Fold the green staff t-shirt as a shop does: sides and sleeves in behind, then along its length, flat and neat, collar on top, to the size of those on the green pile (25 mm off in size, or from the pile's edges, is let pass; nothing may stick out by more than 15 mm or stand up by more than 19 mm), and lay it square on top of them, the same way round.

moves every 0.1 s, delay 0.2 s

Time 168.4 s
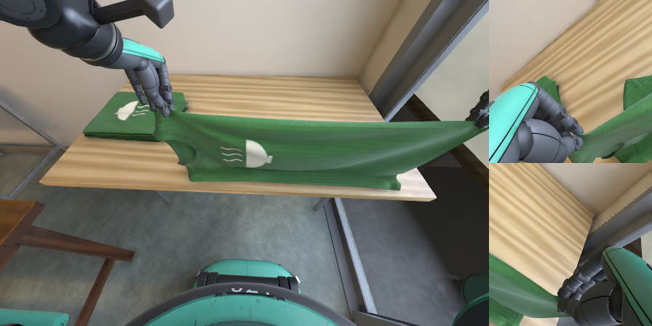C554 R614551314500600500505500600000t515539625i522553626m504553626r487547622l472549609e623559228 L460551322500600497495497400000t515461625i521448626m504451626r488453621l472451609e386540274 E503546

R500498498
hold
hold
hold
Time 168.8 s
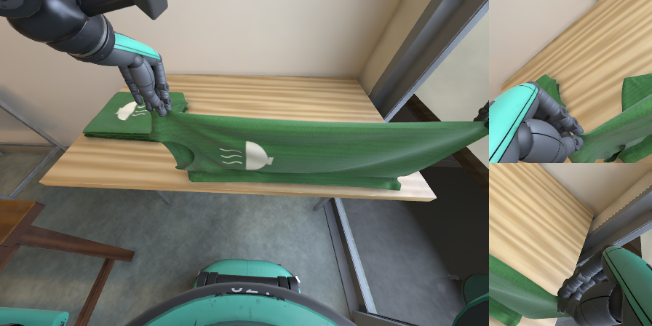C554 R614550312500600500505500600000t515539625i522553626m504553626r487547622l472549609e623559228 L460550320500600497495497400000t515461625i521448626m504451626r488453621l472451609e386539274 E503546

hold
hold
hold
hold
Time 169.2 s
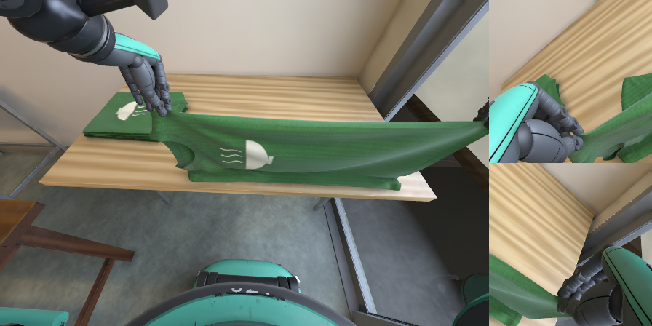C554 R614550312500600500505500600000t515539625i522553626m504553626r487547622l472549609e623559228 L460550320500600497495497400000t515461625i521448626m504451626r488453621l472451609e386539274 E503546

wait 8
R500498499 L500498499
R500497498 L500497498
R500495497 L500495497
R500495497499500500500 L500495497
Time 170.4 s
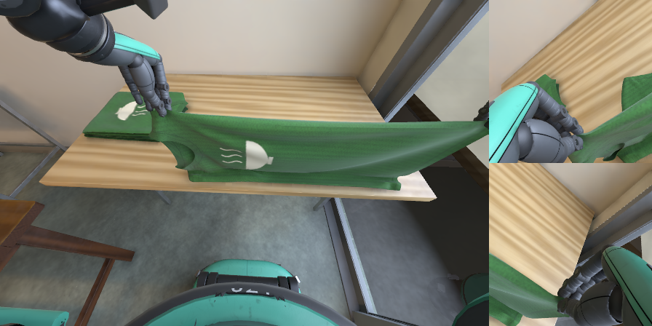C554 R614549312500600500505500600000t515539625i522553626m504553626r487547622l472549609e623559228 L460549320500600497495497400000t515461625i521448626m504451626r488453621l472451609e386539274 E503546

R499494497 L499494497499500500500e499494500
R499494497 L499493497e498491499
R500494496 L499493496e499490499
R500494496 L500493496e499492499
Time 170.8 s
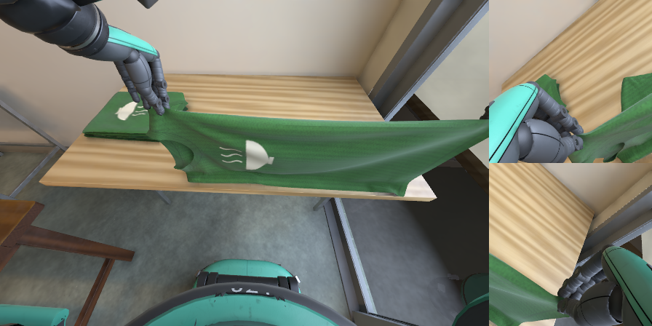C554 R614547311500600499505501600000t515539625i522553626m504553626r487547622l472549609e624557228 L460547319500600496495496400000t515461625i521448626m504451626r488453621l472451609e386537274 E503546

R500495496499500500500 L500494496e499493499
R500494497 L500494497499500500500e500496501
R500495498 L500495498e499495500
R500496498 L500496498
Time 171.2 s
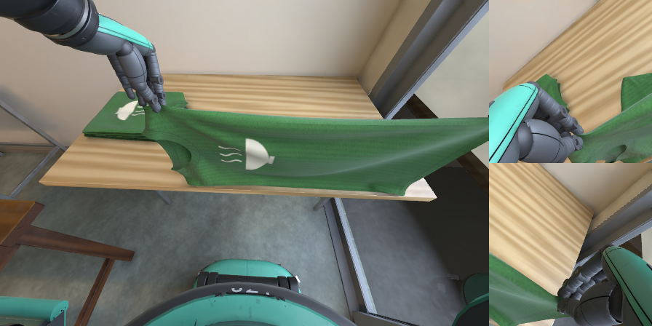C554 R614545309500600498505502600000t515539625i522553626m504553626r487547622l472549609e624556228 L460545317500600495495495400000t515461625i521448626m504451626r488453621l472451609e385534274 E503546

hold
R500499499
hold
hold
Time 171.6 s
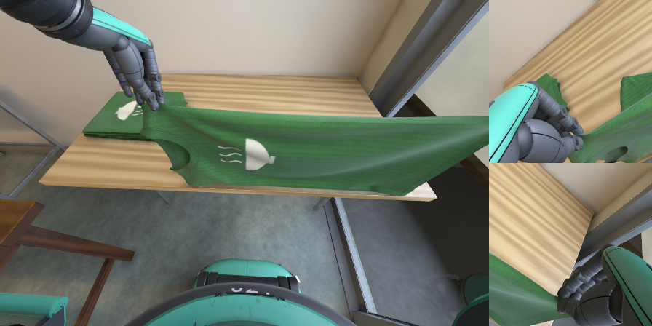C554 R614544309500600498505502600000t515539625i522553626m504553626r487547622l472549609e625556229 L460544317500600495495495400000t515461625i521448626m504451626r488453621l472451609e385533274 E503546

hold
hold
hold
hold
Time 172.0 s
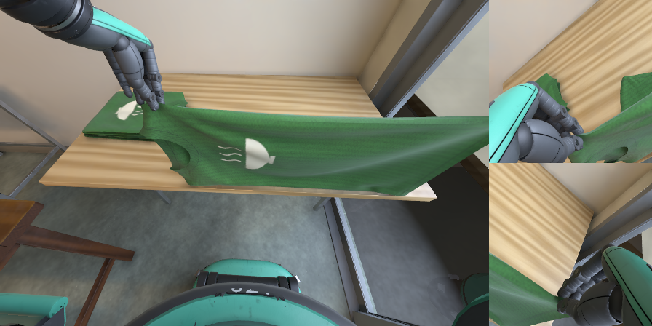C554 R614544309500600498505502600000t515539625i522553626m504553626r487547622l472549609e625556229 L460544317500600495495495400000t515461625i521448626m504451626r488453621l472451609e385533274 E503546

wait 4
R500500501 L500500501
R500501502 L500501503
R501502504 L500502504501500500500
R501503505501500500500 L500503505
R500504505 L500504505
R500504505 L500504506501500500500
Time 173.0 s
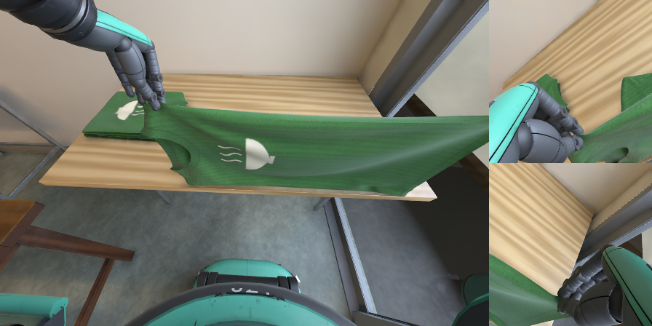C554 R614545310500600499505501600000t515539625i522553626m504553626r487547622l472549609e625556229 L460545318500600495495495400000t515461625i521448626m504451626r488453621l472451609e385534274 E503546

R500504506501500500500 L500504506
R500505507 L500505507
R500506507 L500506507
R501507508 L500507508
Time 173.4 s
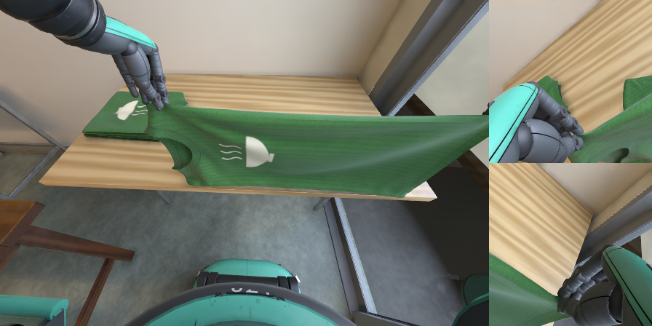C554 R614547313500600500505500600000t515539625i522553626m504553626r487547622l472549609e625556229 L460547321500600496495496400000t515461625i521448626m504451626r488453621l472451609e385535274 E503546

R501507509 L500508509
R501508509 L500509510
R500509510 L500509511
R500510511 L501510512
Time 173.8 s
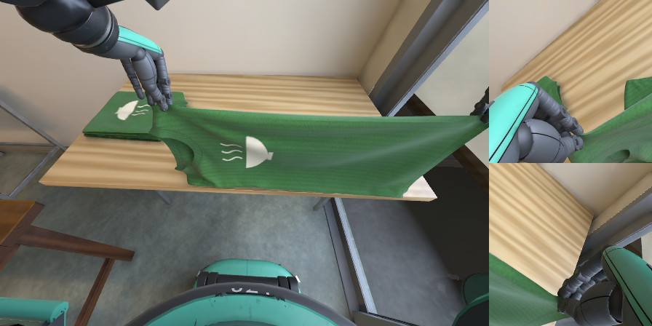C554 R614550316500600500505500600000t515539625i522553626m504553626r487547622l472549609e625556229 L460550325500600496495496400000t515461625i521448626m504451626r488453621l472451609e386536274 E503546

R500511512499500500500 L501512513
R501512513 L500513513499500500500
R501512513 L500513513
R501512513500500500500 L500513514
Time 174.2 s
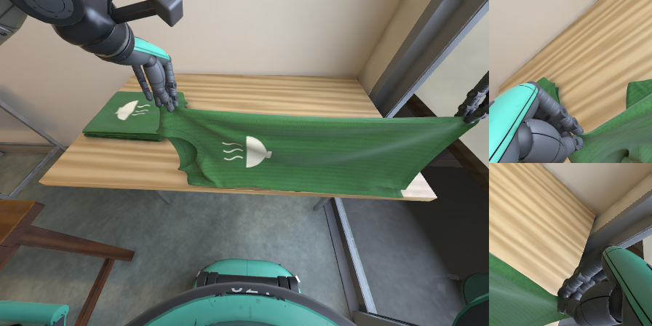C554 R614555321500600498505502600000t515539625i522553626m504553626r487547622l472549609e625554229 L461555330500600496495496400000t515461625i521448626m504451626r488453621l472451609e387538275 E503546

R501513514e503489501 L501513514500500500500
R501513514499500500500e503489502 L500514514
R501514514e503488503 L500514514499500500500
R500513515 L500514515
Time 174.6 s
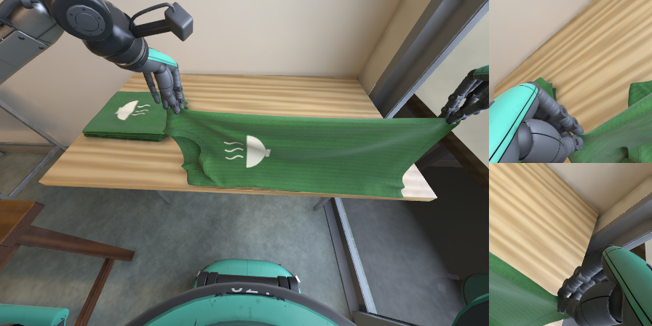C554 R615560327500600497505503600000t515539625i522553626m504553626r487547622l472549609e626550230 L461561336500600494495494400000t515461625i521448626m504451626r488453621l472451609e388540276 E503546

R500514515500500500500 L501515516
R501514516500500500500 L501515516500500500500
R501515516499500500500 L500515515499500500500
R501515515 L500515515
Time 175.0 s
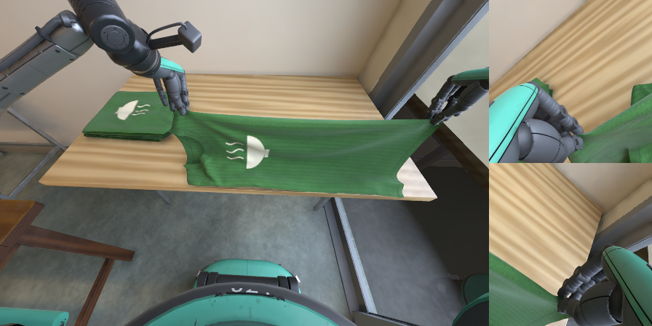C554 R615566333500600496504504600000t515539625i522553626m504553626r487547622l472549609e628544232 L461567342500600493495493400000t515461625i521448626m504451626r488453621l472451609e390543278 E503546

R501515516 L500516516499500500500
R500516516499500501500 L500516516
R501516516 L501516516e505502505
R501515516499500500500 L501516516499500500500
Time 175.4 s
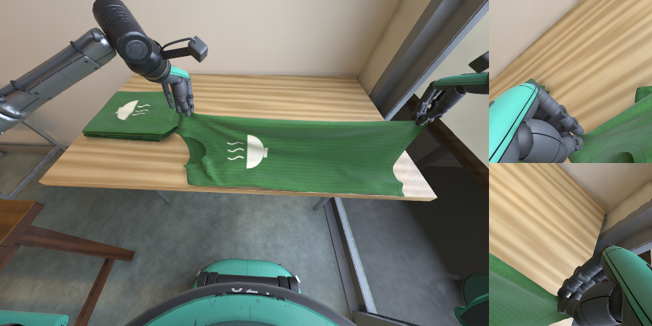C554 R615573340500600495504505600000t515539625i522553626m504553626r487547622l472549609e626547238 L461573348500600491495491400000t515461625i521448626m504451626r488453621l472451609e392545280 E503546

R501515516 L500515516
R500514516499500499500 L500515515499500500500
R500515515 L500515515499500500500
R500515515499500500500 L500514515
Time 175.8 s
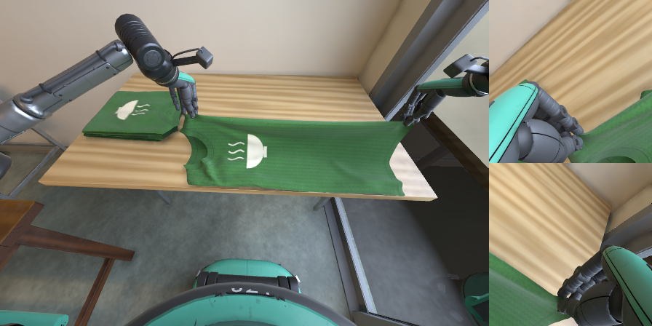C554 R615579346500600493504507600000t515539625i522553626m504553626r487547622l472549609e623553245 L462580355500599490495490401000t515461625i521448626m504451626r488453621l472451609e395547282 E503546

R501515515 L500514515499499500500
R501514515499500500500 L501514515
R501514515 L501514515499500500500
R501513514499500500500 L500514515498500500500
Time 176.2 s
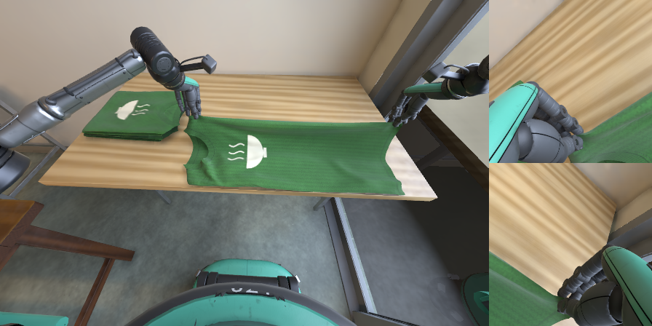C554 R616585353499600492504508600000t515539625i522553626m504553626r487547622l472549609e619557251 L462586361500599488496488401000t515461625i521448626m504451626r488453621l472451609e399549285 E503546

R501513514499500500500 L500513514
R500513514 L501513513499500500500
R500513513499500500500 L500513513499500500500
R501512513499500500500 L500513513498500500500
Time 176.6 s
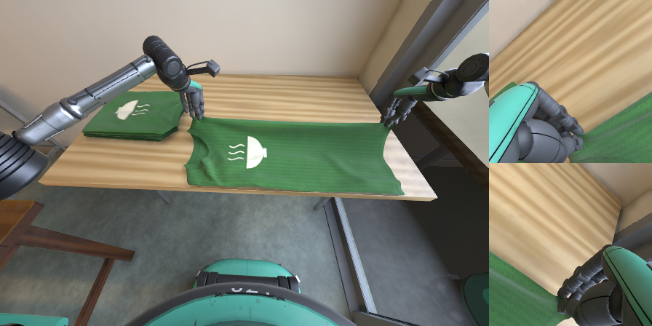C554 R616591358499599490504510599000t515539625i522553626m504553626r487547622l472549609e615560257 L462591367500599486496486401000t515461625i521448626m504451626r488453621l472451609e403551288 E503546

R501512512 L500512512
R501511511499500499500 L501511512499500500500
R500511510 L500511511499500500500
R501511510499500500500 L500511510498500500500
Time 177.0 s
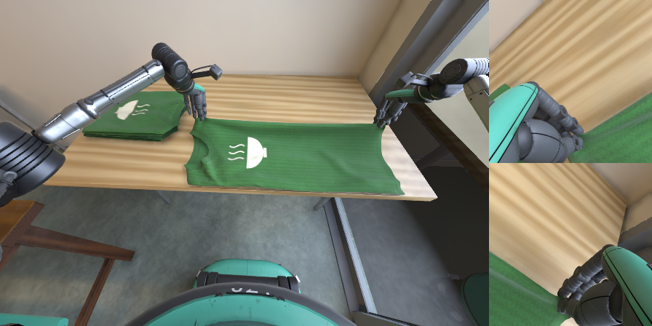C554 R616596363499599488504512599000t515539625i522553626m504553626r487547622l472549609e612561263 L463597372500599483496483402000t515461625i521448626m504451626r488453621l472451609e407552290 E503546

R500511510 L500511509
R500510509499500500500 L501510509499500500500
R500510508 L500510509498500500500
R500509508499500500500 L500509508
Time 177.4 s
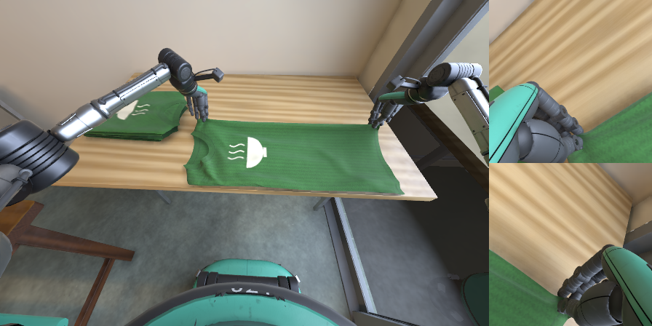C554 R616601368499599486504514599000t515539625i522553626m504553626r487547622l472549609e608561267 L463601376500598481496481402000t515461625i521448626m504451626r488453621l472451609e411553292 E503546

R501508507498500500500 L500508507499500500500
R500507507 L500508507499500501500
R500507506 L500507507498500501500
R500507505499500500500 L501507506
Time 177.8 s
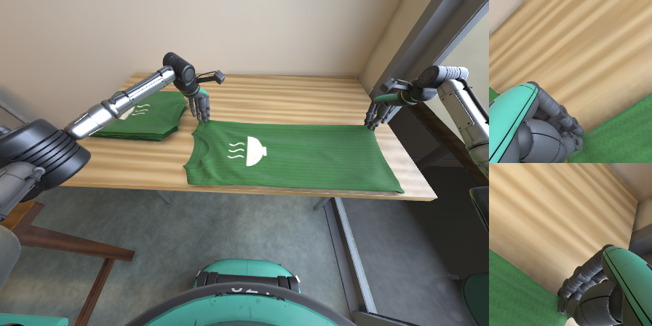C554 R616604371499599484504516599000t515539625i522553626m504552626r487547622l472549609e605561272 L463605379499598478496478403000t515461625i521448626m504451626r488453621l472451609e415554294 E503546

R501507504 L500506505499500500500
R500506504 L500506504
R500503503
L500501501500500500500
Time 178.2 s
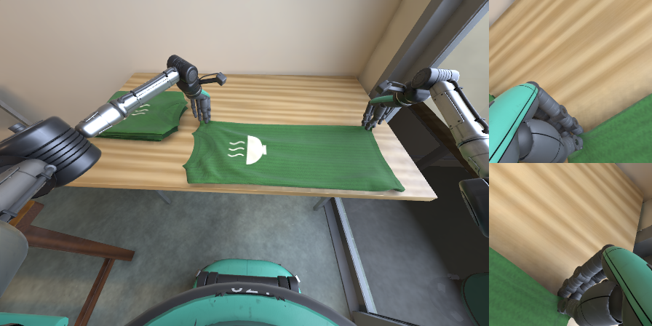C554 R616607373499599483504517598000t515539625i522553626m504552626r487547622l472549609e602560274 L463608382499597476496476403000t515461625i521448626m504451626r488453621l472451609e419554296 E503546

hold
hold
hold
R500500500499500500500l500501500
Rt504533483i498484492m501493495r500505500l499506501 Lt504469484i498517492m501506495r499494501l499495501
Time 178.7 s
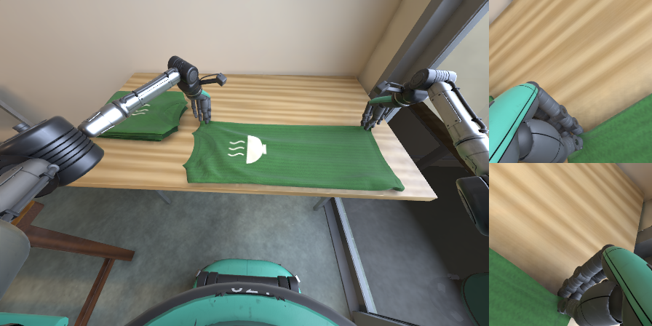C554 R616607373499599483504517599000t515539625i522553626m504552626r487547622l472549609e602560275 L463608382499597476495476403000t515461625i521448626m504451626r488453621l472451609e419554296 E503546

R500499500t501507495i499504499m500507498r499515500l498515501 Lt501494496i499498498m500490498r499484501l499486502
Rt499487499i498516500m500511498r499519500l500520500 Lt500514500i500485500m500483500r499480500l500480501
Rt501482500i496517500m500514499r501514500 Lt500518500i500483499m500480500r500486500l501484500
Rt500479501i497515499m500513500r501510500l501507499 Lt500519501i500483499m500486500r501491499l501491499
